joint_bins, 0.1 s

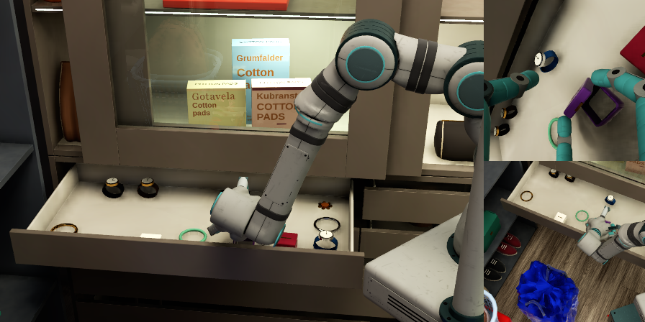R joints -39 26 43 91 -85 55 -25, 593 157 86, 61 -56 -56, -41 38 -83, 80, tips 0 -48 179, 44 25 179, -44 25 179. Camera -565 1025 1017, 71 -53 -48, -60 -80 -1

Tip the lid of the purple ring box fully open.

128 128 128 128 128 128 128 110 128 128 128 128 128 128 128 128 128
